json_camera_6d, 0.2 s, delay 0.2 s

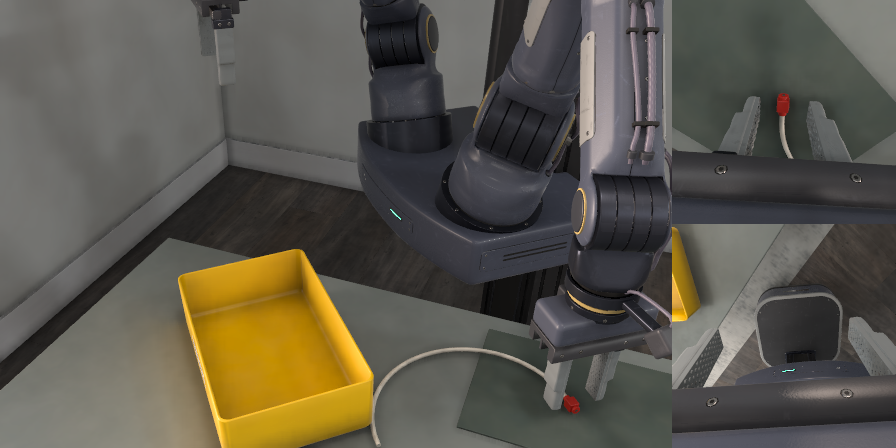R -158 -217 932, 0 85 53, -34 -50 80, 110. L 256 178 752, 0 84 54, -96 14 -23, 40. Camera 581, 0 -85 -53
{"right": {"position": [-0.158, -0.217, 0.932], "rotation": [-0.940, 0.177, -0.291, -0.340, -0.501, 0.796], "gripper": 0.110}, "left": {"position": [0.256, 0.178, 0.752], "rotation": [0.268, 0.520, -0.811, -0.963, 0.141, -0.228], "gripper": 0.040}}

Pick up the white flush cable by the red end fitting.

{"right": {"position": [-0.158, -0.217, 0.932], "rotation": [-0.940, 0.178, -0.290, -0.340, -0.502, 0.796], "gripper": 0.110}, "left": {"position": [0.256, 0.187, 0.759], "rotation": [0.273, 0.517, -0.811, -0.962, 0.142, -0.233], "gripper": 0.040}}
